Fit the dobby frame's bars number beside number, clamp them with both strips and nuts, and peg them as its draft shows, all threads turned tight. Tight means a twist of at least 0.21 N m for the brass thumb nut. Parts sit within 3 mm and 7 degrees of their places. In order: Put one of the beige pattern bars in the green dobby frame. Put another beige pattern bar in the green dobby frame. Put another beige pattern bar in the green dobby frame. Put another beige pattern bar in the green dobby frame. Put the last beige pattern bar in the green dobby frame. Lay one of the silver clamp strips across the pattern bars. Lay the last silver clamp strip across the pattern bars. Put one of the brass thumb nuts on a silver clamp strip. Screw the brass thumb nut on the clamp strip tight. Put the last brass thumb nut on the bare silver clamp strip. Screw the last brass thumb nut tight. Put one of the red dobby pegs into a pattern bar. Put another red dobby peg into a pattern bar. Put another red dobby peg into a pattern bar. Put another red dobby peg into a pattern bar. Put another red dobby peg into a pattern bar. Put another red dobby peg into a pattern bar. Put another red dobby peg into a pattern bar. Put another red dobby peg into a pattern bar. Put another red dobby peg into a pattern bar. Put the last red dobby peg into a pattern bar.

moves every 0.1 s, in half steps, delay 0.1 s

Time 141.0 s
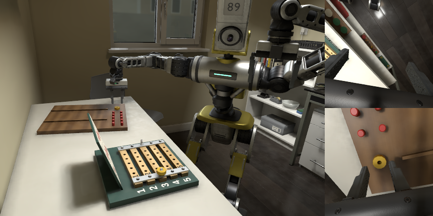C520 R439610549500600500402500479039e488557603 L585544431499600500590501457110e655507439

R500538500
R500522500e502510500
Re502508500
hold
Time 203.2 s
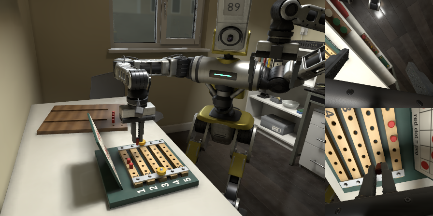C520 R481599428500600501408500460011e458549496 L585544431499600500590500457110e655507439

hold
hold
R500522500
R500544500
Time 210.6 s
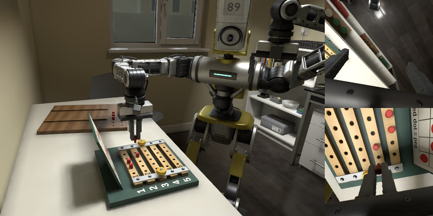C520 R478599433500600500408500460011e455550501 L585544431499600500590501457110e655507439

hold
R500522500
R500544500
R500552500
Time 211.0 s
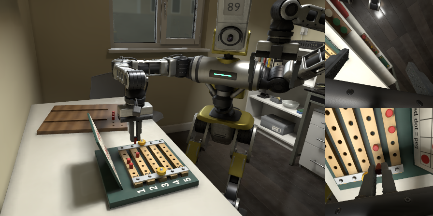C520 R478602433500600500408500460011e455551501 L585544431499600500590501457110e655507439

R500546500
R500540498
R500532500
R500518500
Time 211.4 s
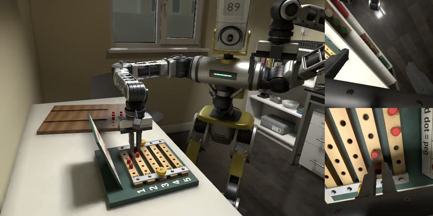C520 R478612433500600500408500460011e455556501 L585544431499600500590501457110e655507439

hold
hold
R500504500500500500511
hold
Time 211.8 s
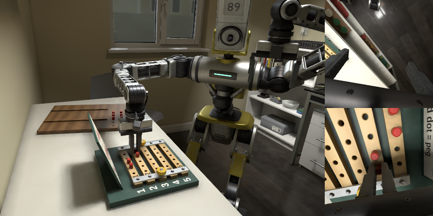C520 R478612433500600500408500460022e455556502 L585544431499600500590501457110e655507439

hold
hold
R500494500
R500474500
R497454505
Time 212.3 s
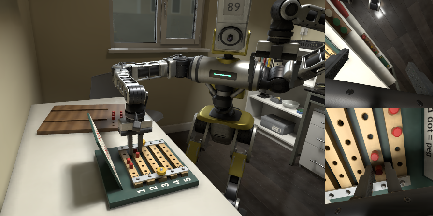C520 R478612433500600500408500460022e455556502 L585544431499600500590501457110e655507439

R488450536500502500500
R476462573500506500500
R469482596500508500500
R467498605500508500500
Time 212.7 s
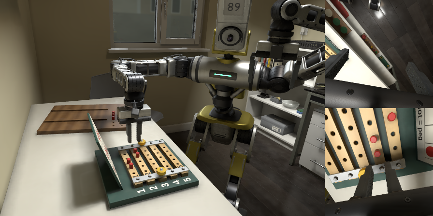C520 R476603441500600500408500462022e452553509 L585544431499600500590501457110e655507439

R467506607502508500500
R464508609502508500500
R464508609502508498500
R464508609500506498500
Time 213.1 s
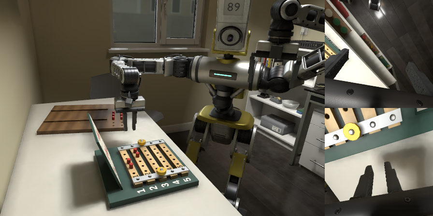C520 R467604466499600500405499468022e447553538 L585544431499600500590501457110e655507439

R466506609500506500500
R467506607502508500500
R465508607502508500500
R465508607502508500500
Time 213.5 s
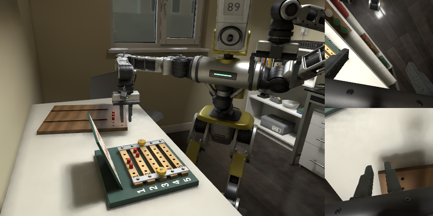C520 R460605489500600500404500473022e452552564 L585544431499600500590501457110e655507439

R464506609500508500500
R467506603500508500500e561496597
R474506584502506500500e554502573
R481504559502504500500e539502547
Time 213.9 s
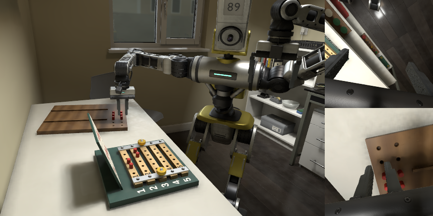C520 R453607511500600500402499478022e464551584 L585544431499600500590501457110e655507439

R489502532
R496500511500502500500
hold
hold
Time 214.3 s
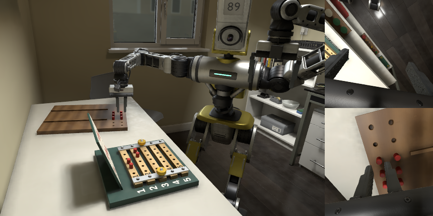C520 R451607517499600500402499480022e467550588 L585544431499600500590501457110e655506439

R498520498
R498542500
R500548500
R500538500
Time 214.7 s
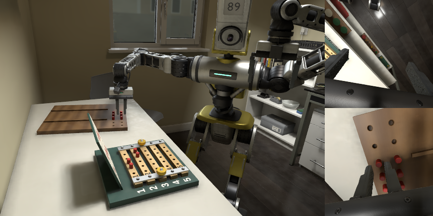C520 R451613517500600500402500480022e466550587 L585544431499600500590501457110e655506439

R500522500
R500508500
hold
hold
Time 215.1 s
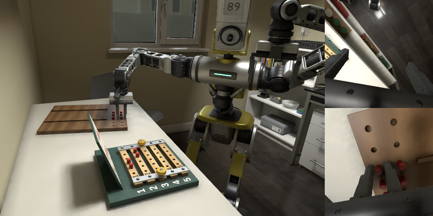C520 R451617517499600500402499480022e466550587 L585544431499600500590501457110e655506439

R500500500500500498478
hold
R500500500500500500500
hold
R500486500
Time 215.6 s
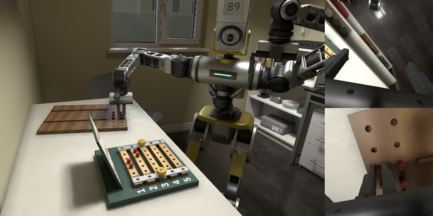C520 R451617517500600500402500480011e466550587 L585544431499600500590501457110e655506439

R500464500
R504438493
R508416481e488510487
R520422455500496500500
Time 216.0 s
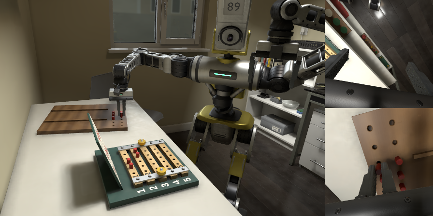C520 R451610517500600500402500480011e466550587 L585544431499600500590501457110e655506439

R532452425
R541480405502494500500
R545496397500494498500
R547500398498494500500
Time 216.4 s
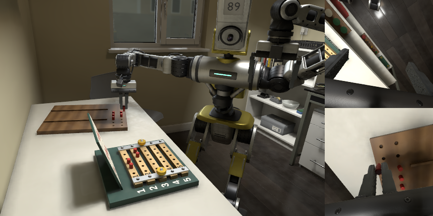C520 R458598500500600501403500476011e454551568 L585544431499600500590500457110e655506439

R547502398498494500500
R547502398500494500500
R547502396500494500500
R547500396498494500500
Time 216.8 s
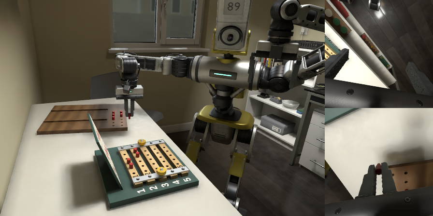C520 R467598481500600501404500473011e448551550 L585544431499600500590500457110e655506439

R545500397498494500500e501496384
R545502397498494500500e510494386
R545502397498494500500e518498389
R547502398500494500500e528500391
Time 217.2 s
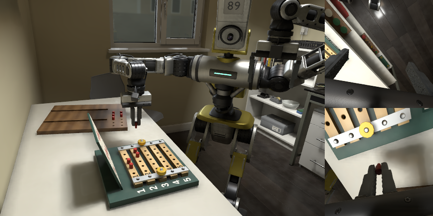C520 R478599456500600500405500468011e449551518 L585544431499600500590500457110e655506439

R547500398500494500500e535498395
R547500398498494500500e544498399
R545500397498494502500e553496405
R545500397498494502500
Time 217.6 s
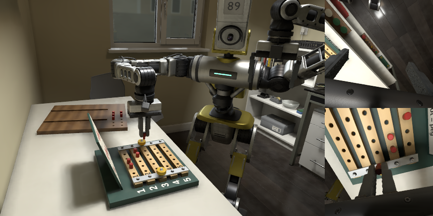C520 R488599434501600501407501464011e458551496 L585544431499600500590500457110e655506439

R545500397498494500500
R540500410498494500500
R529502431498494500500
R518500457
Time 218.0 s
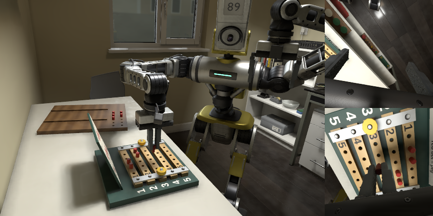C520 R497599414500600501408501460011e472550480 L585544431499600500590501457110e655506439

hold
hold
hold
hold
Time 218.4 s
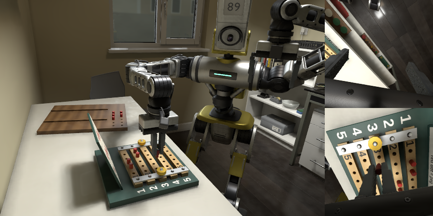C520 R499599411500600500409500460011e474550478 L585544431499600500590500457110e655506439

R500522498
R500544498
R500554498
R500546500
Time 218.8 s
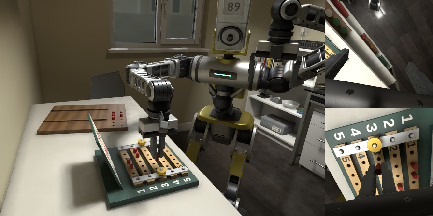C520 R499605410500600500409500460011e474553478 L585544431499600500590501457110e655507439

R500538500
R500530500
R500520500
hold
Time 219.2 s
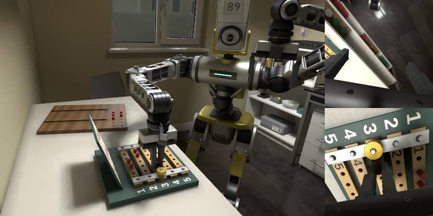C520 R499612410500600500409500460011e474557478 L585544431499600500590501457110e655507439

hold
R500502500500500500511
hold
hold
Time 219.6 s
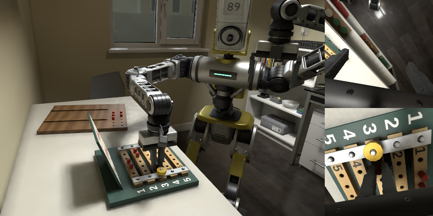C520 R499612410500600500409500460022e474557478 L585544431499600500590501457110e655507439

hold
R500486500
R500464500
R490448516
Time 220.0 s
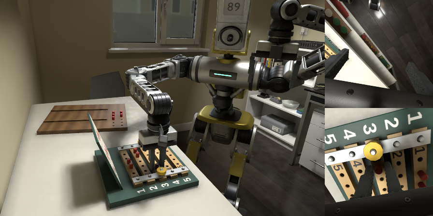C520 R499611410500600500409500460022e474556478 L585544431499600500590501457110e655507439

R474446546500502500500
R458456573502506500500
R452472588502506500500
R449484593500506500500
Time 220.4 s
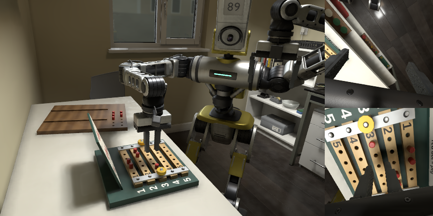C520 R491600424500600500407500462022e463551490 L585544431499600500590501457110e655507439

R446490597500506500500
R446492599502506500500
R448494599502506500500
R448496599502506498500
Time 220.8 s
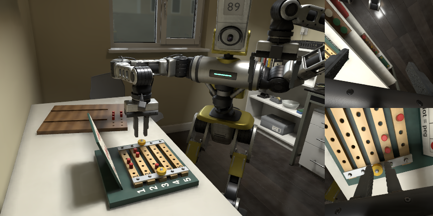C520 R480598444499600499406499466022e451551510 L585544431499600500590501457110e655507439

R446500599502506498500
R446504597
R448506597500504500500
R448508597500506500500
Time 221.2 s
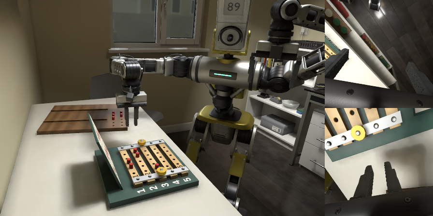C520 R470598462500600500405500469022e447552527 L585544431499600500590501457110e655507439

R446510597502506500500
R447512595502506500500
R447514595500506500500
R447516595500506500500
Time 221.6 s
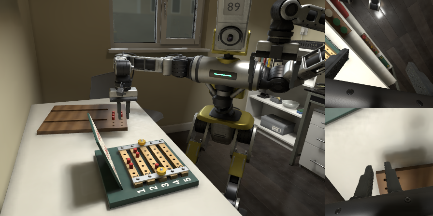C520 R457601485500600500403500474022e449552557 L585544431499600500590501457110e655507439

R447518595502506500500
R449520595502506500500
R449520595500506500500e545496583
R455518584e543500567
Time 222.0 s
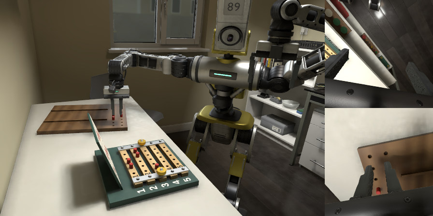C520 R448604503500600500403500478022e456550573 L585544431499600500590501457110e655507439

R466514562500504500500
R479510539
R490504518
hold
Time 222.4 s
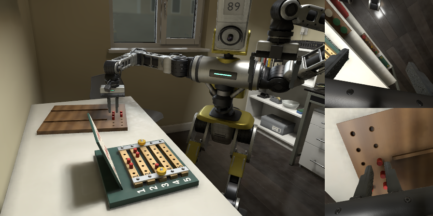C520 R441607515500600500402500480022e464550584 L585544431499600500590501457110e655506439

hold
R500500498
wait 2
R500500498
hold
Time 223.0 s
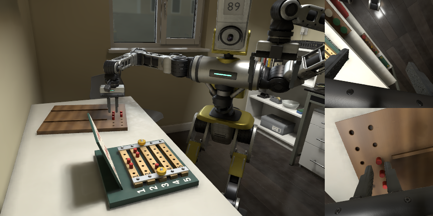C520 R441607515500600500402500480022e464550584 L585544431499600500590501457110e655506439

hold
hold
R500520500
R500540500
R500548500
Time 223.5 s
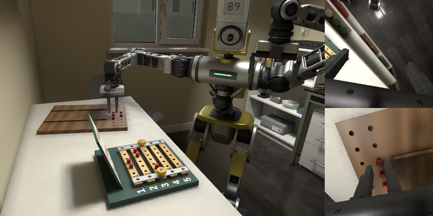C520 R441610515500600500402500480022e463550583 L585544431499600500590501457110e655506439

R500540500
R500524500
hold
hold
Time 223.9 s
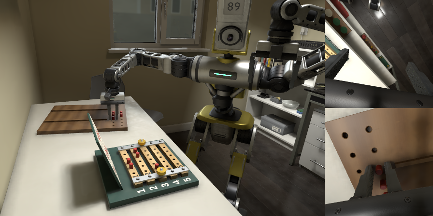C520 R441617515500600500402500480022e463549583 L585544431499600500590501457110e655506439

hold
hold
hold
R500498502
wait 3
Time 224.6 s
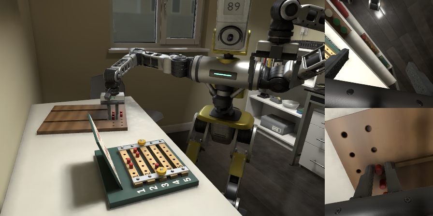C520 R441617515500600500402500480022e463549583 L585544431499600500590501457110e655506439

R500500500500500500478
hold
hold
hold
R500488500
